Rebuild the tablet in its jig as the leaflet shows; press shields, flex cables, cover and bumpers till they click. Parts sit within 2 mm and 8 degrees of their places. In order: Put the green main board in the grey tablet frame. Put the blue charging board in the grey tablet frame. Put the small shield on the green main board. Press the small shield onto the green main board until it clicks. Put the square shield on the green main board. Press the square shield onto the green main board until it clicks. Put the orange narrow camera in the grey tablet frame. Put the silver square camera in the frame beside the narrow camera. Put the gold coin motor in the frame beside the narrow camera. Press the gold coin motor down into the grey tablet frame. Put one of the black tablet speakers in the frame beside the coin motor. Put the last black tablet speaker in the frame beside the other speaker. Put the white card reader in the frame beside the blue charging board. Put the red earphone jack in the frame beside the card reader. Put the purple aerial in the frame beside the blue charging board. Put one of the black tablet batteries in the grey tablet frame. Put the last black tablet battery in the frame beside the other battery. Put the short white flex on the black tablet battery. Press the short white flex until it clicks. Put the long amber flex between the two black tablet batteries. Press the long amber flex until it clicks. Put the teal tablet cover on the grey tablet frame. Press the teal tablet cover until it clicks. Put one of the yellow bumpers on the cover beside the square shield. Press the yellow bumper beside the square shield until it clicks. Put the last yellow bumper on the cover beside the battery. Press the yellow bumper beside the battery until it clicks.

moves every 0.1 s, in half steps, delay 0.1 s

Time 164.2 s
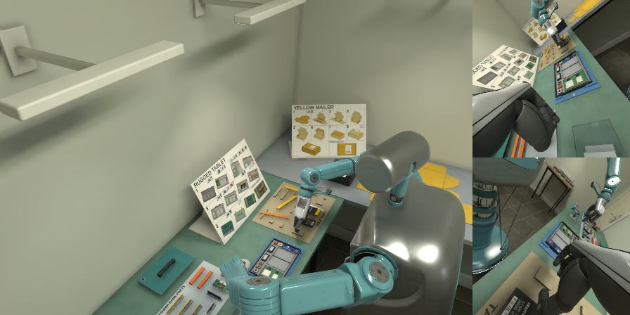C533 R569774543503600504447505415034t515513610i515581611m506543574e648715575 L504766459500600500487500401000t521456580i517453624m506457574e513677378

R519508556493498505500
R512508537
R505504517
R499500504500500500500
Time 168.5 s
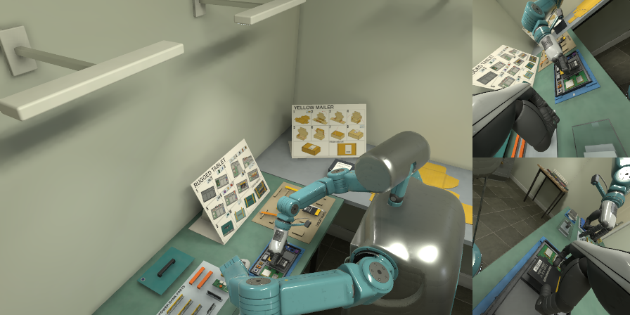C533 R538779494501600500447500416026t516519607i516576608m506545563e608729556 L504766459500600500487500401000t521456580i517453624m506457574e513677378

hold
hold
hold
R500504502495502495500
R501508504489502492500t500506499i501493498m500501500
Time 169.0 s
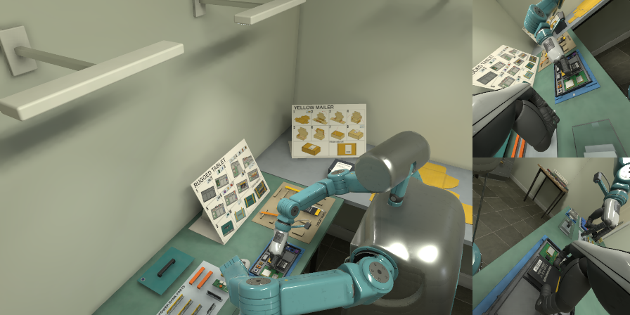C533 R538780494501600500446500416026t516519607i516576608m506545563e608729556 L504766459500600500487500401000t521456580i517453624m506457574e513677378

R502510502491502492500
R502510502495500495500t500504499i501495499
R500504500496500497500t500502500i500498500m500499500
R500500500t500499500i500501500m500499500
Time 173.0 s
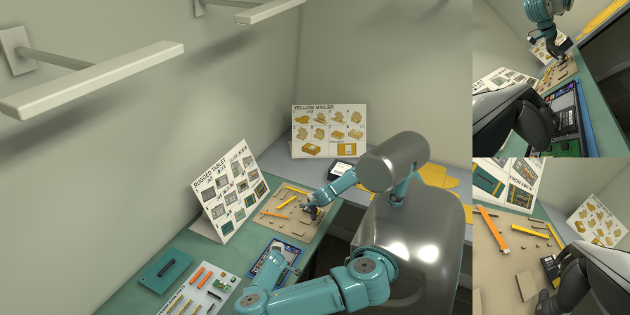C533 R583774561500600505509495599034t515513610i515581611m506543574e640720573 L539778494503596526488526404000t521456580i518453624m506457574e511713394

R520502536500554498500e473450516
R517502531500550498500e478464509 Li499497501
R514504525500546498500e479478503
R510506516500536498500e486486502 Li499497501
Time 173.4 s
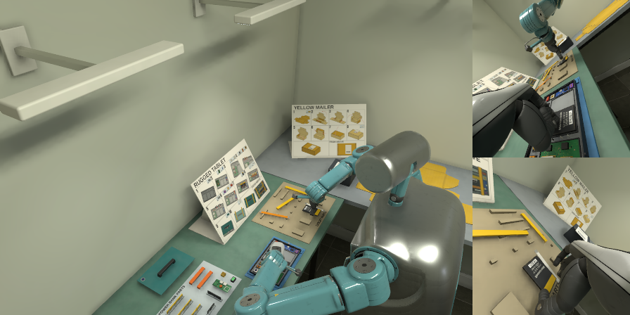C533 R587774567502600505545494589034t515513610i515581611m506543574e635712575 L539778494503596526488526404000t521456580i517453624m506457574e511713394

R503504509500520500500
Li499497501
hold
Li499496501
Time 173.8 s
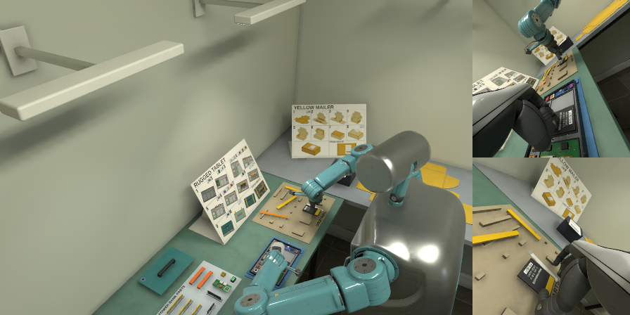C533 R587775568503600505553494585034t515513610i515581611m506543574e634711575 L539778494504596526488526404000t521456580i517453624m506457574e511713394

L498512498
R498504502498498500500 L498496498
R495508503 L498476498i499495501
R495510503 L484454485496500501500i499496501
R495510503 L465444466489500502500i500498501
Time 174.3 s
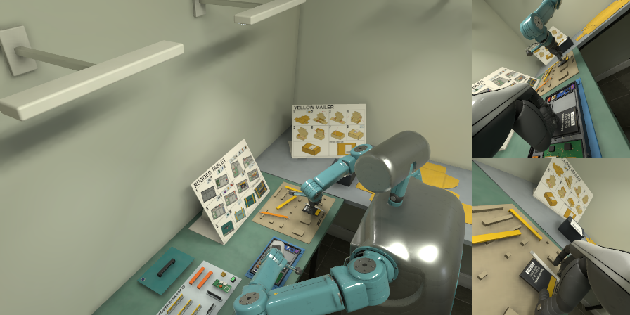C533 R587776569503600504552495585034t515513610i515581611m506543574e634712575 L537773492503597524488524404000t521456580i517452624m506457574e510709393

R493510503 L443454442484502501500i500499500e488388474
R493510503 L424472424482502501500i500501500e497382467
R496510501 L411484416481500503500i500501500e508414451
R500510500 L411492414479498503500e516470440
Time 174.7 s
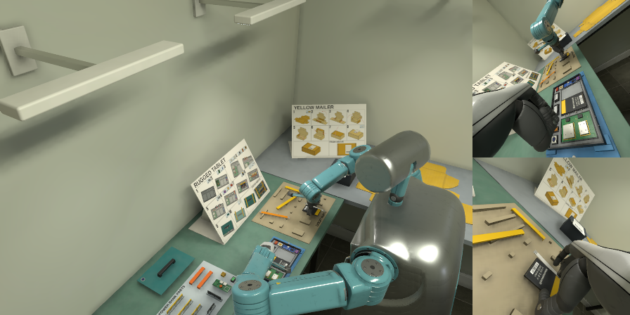C533 R585778570503600504552495585034t515513610i515581611m506543574e633712575 L523766477501599513487513402000t521456580i517452625m506457574e510688385

R500510500 L420498420480500501500e519502438
R500508500 L431500428482502501500e516504452
R500508500 L445500442488502502500e512502467
R500510500t500502498i500498497 L456500458e511504473
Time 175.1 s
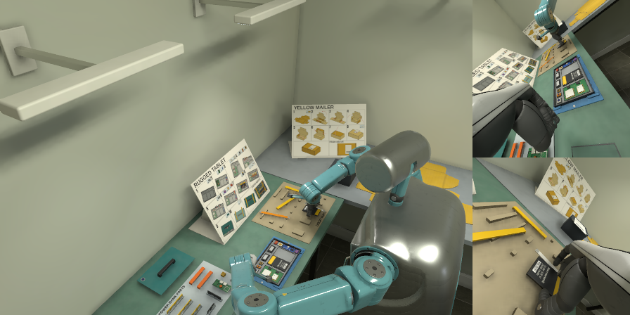C533 R586780569503600504552495585034t515513610i515581611m506543574e633714574 L508766462500600501487501401000t521456580i517453624m506457574e513688374

Rt501505497i501495497 L474500475
R500502500500498500500t501505497i501495497
Rt501505498i501495499 L500502498
Rt501504499i501496500
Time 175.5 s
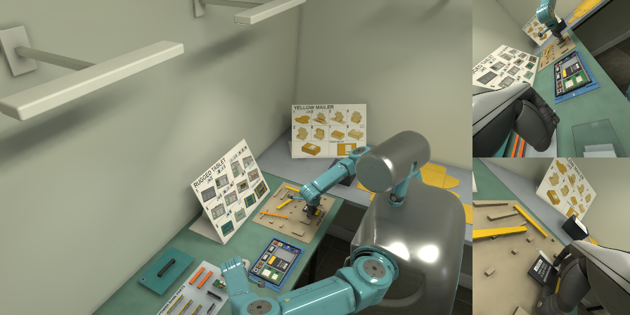C533 R586781569503600504551495586027t516518607i516576607m506543574e633714574 L505766459500600500487500401000t521456580i517453624m506457574e514689371

Rt500502500i500498500 L500500500
Rt500504499i500496499m500500498
Rt500507498i501493497m500500497
hold
Rt500508498i501492497m500500497
Rm500500497
Rm500500497
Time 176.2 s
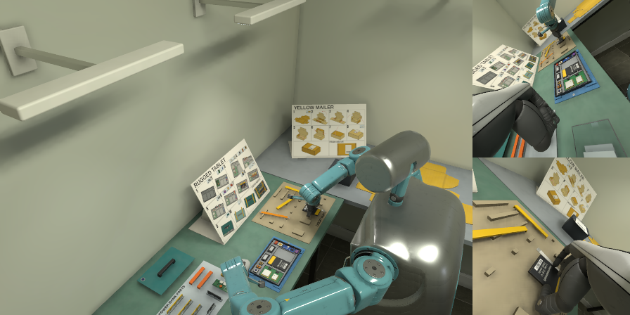C533 R586781570503600504551495586026t516519607i516576608m506543571e633713574 L505766459500600500487500401000t521456580i517453624m506457574e514689371

Rm500500497
hold
R498494498m500500497
R497478495
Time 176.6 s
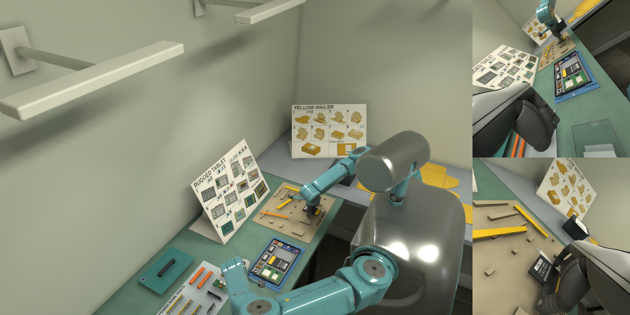C533 R586781569503600504551495586026t516519607i516576608m506543567e633713574 L505766459500600500487500401000t521456580i517453624m506457574e514689371

R494468489500494500500i501491497m500500497
R489474480500480500500
R482486473500466500500
R479492466500456500500m500501498
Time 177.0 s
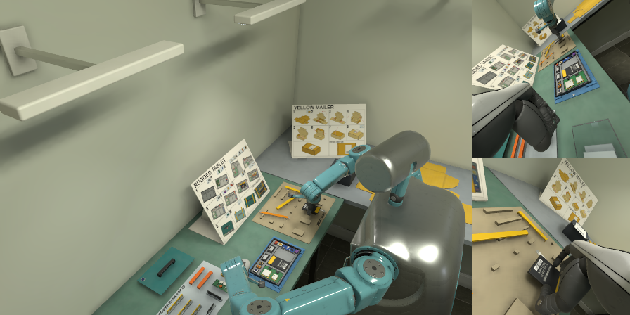C533 R583776566502600505540495592026t516519607i516576608m506543564e632712575 L505766459500600500487500401000t521456580i517453624m506457574e514689371

R476494461500450500500e489488502
R475494457498446500500
R471496455498442500500
R471496453500438500500
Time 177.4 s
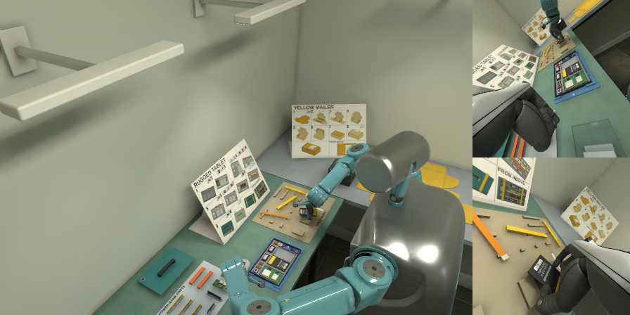C533 R578774557501600505502495600026t516519607i516576608m506544563e630710575 L504766459500600500487500401000t521456580i517453624m506457574e514689371

R470498450500436500500
R470498450500434500500e495486503
R470500450500432502500e499482504
R472500451498430502500e507482505
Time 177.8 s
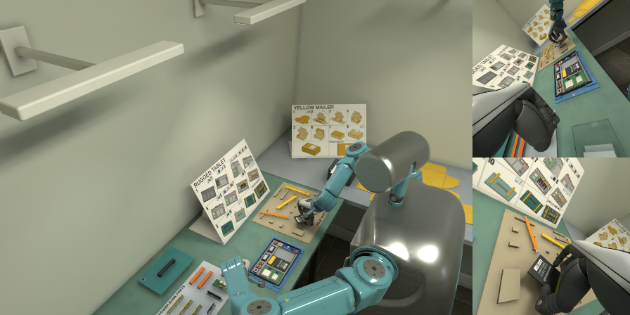C533 R571774546498600505455495589026t516519607i516576608m506544563e629708575 L504766459500600500487500401000t521456580i517453624m506457574e514689371

R471500453498428500500e511484506
R470498452500428500500e511482508
R470500452500428500500e509482506
R470500450498428502500e507480505
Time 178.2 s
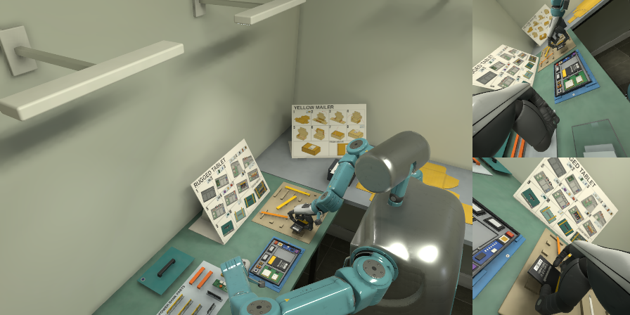C533 R565774536496600504416495554026t516519607i516576608m506544563e630704576 L504766459500600500487500401000t521456580i517453624m506457574e514689371

R470500452498428502500e503478505
R470500452498428500500e495474503
R470500452498428500500
R470500452498430500500
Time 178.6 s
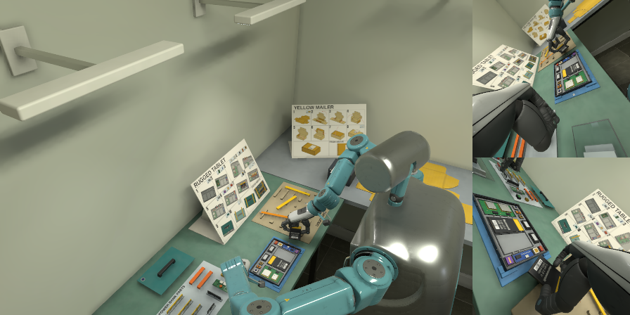C533 R558774526495600501400495505026t516519607i516576608m506544563e629699576 L505766459500600500487500401000t521456580i517453624m506457574e514689371

R470500452498432500500
R470500452498434502500e448454485
R471502455498436502500
R473502457500438500500
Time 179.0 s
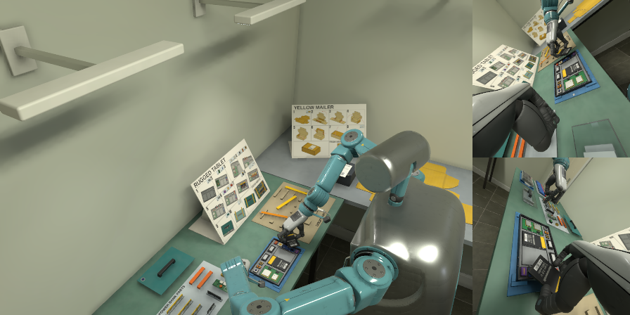C533 R552775516495600498410495457026t516519607i516576608m506544563e618690573 L505766459500600500487500401000t521456580i517453624m506457574e514689371

R474504459500442500500
R478504464498446500500
R480502472498454502500
R485502481500468502500e447464444
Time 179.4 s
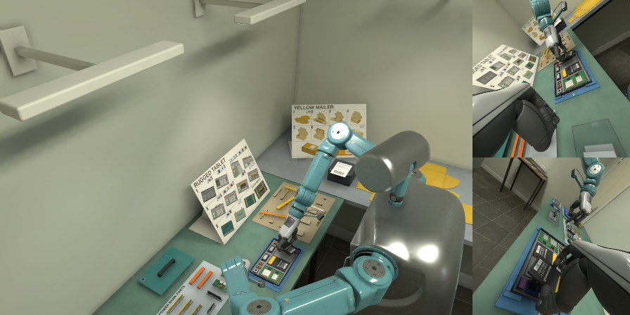C533 R547775508496600496433494426026t516519607i516576608m506544563e600675560 L504766459500600500487500401000t521456580i517453624m506457574e514689371

R492504487500478500500e474494473 L500500500
R496506489500482498500e486504487
R496508489500482498500e484510487
R495516491
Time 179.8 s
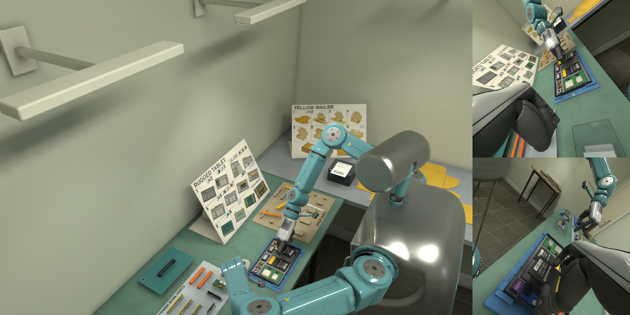C533 R546777506497600496445495417026t516519607i516576608m506544563e595675555 L504766459500600500487500401000t521456580i517453624m506457574e514689371

R497524495500496500500
R500518498
R500508500
hold
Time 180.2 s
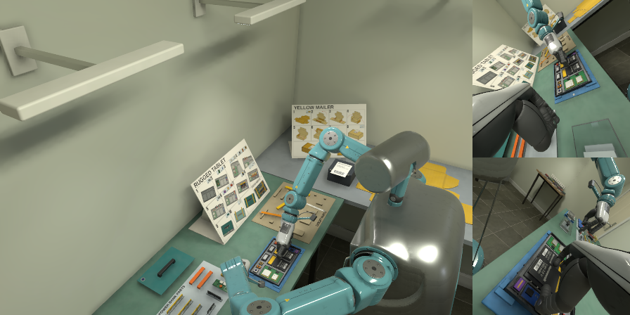C533 R546780505498600496446495416026t516519607i516576608m506544563e594678555 L504766459500600500487500401000t521456580i517453624m506457574e514689371

hold
R500502502498498498500
R502506502499498494500t499506498m500501500e495504495
R502508500501498492500t499506499i501492498e493504493
R500508500t499504499i501494498e495504495
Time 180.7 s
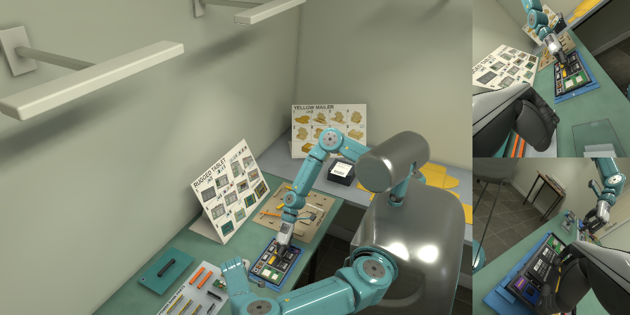C533 R546781506500600495447496415026t516519607i516576608m506545563e593678554 L504766459500600500487500401000t521456580i517453624m506457574e514689371

R500504500500498498500t500501500i500498500m500499500
R500500500t501500500i500501500m500499500
Rt500499500i500502500
Rt499498500i499503500
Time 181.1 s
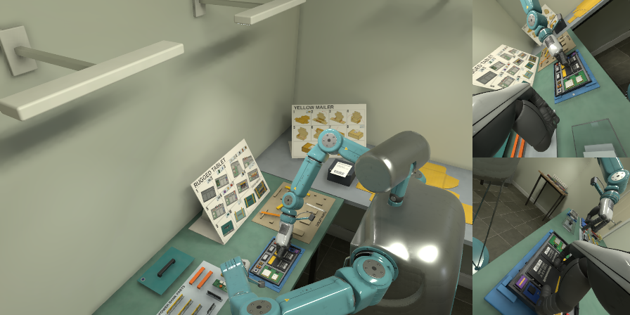C533 R546782506502600496448497415027t516518607i516576608m506544563e592679553 L504766459500600500487500401000t521456580i517453624m506457574e514689371

Rt499497502i499503502
Rt499496503i499503503m500499505
Rm500498507
R500496502500502500500m500499507
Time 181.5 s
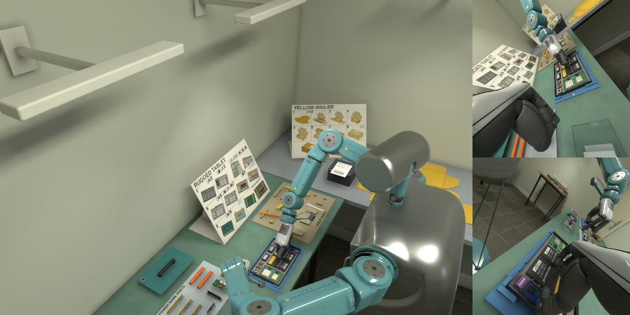C533 R546781505502600496448497415031t515515609i516579610m506543565e592678553 L504766459500600500487500401000t521456580i517453624m506457574e514689371

R501482504500508500500t500498501i499502502
R506466511500520500500t501502497i501497497m500501505
R518458525502536500500t502508497i502491497
R527456543502552500500t502511497i502489497
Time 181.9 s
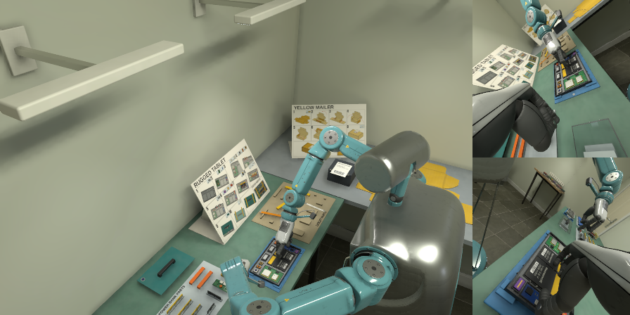C533 R547777507501600496440497420031t516515609i516579610m506543572e597673557 L504766459500600500487500401000t521456580i517453624m506457574e514689371

R537454557502564500500t501511498i501490499
R542454566504570499500t501510499
R542458564504570499500i501495500e587486547
R537464557504566499500i501495500e589512550
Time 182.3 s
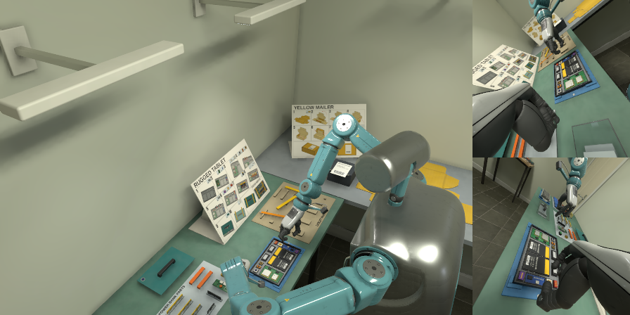C533 R554767519500600498410499456013t517527606i517567608m506543574e615667567 L505766459500600500487500401000t521456580i517453624m506457574e514689371

R530472548502558498500t500499500i500499500e576528541
R524478539502548498500t499496499i500497499m500500499e556530528
R512488522502528498500t500498500i500499500m500500501e533520518
R505496507i500499500e511508506
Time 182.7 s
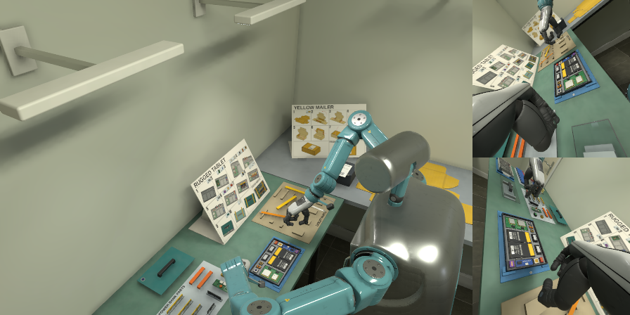C533 R560761528500600499400500494011t517527606i518564607m506543573e628673574 L504766459500600500487500401000t521456580i517453624m506457574e514689371

Rt500502500i500498500m500500499e496500497
Rt500502500i500499500m500501500
hold
Rm500500501
